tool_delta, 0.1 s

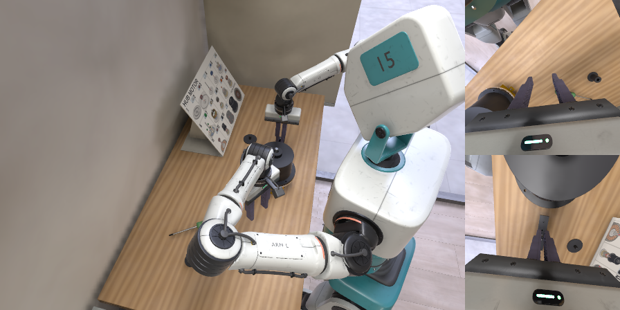R 157 972 923, -1 100 0, -97 -1 23, 8. L 45 891 548, 0 100 0, -74 0 -67, 52. Base. Camera 1052, -3 75 66, 100 4 0

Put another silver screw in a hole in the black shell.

R508498453501500493492 L500500500
